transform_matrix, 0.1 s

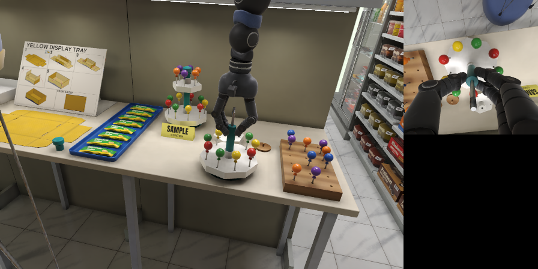R 304 -679 112, 1 0 -100, 57 82 0, 12, tips 0 -18 176, 15 16 177, -15 16 177. Base. Camera -384 -432 464, 87 -19 -46, -19 -98 5
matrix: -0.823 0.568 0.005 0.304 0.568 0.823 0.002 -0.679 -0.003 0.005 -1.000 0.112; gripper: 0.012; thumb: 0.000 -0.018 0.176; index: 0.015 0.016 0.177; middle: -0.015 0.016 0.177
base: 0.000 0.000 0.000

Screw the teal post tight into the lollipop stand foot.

matrix: -0.736 0.677 0.005 0.304 0.677 0.736 0.002 -0.678 -0.002 0.005 -1.000 0.111; gripper: 0.000; thumb: 0.000 0.005 0.165; index: 0.015 -0.001 0.170; middle: -0.015 -0.001 0.170
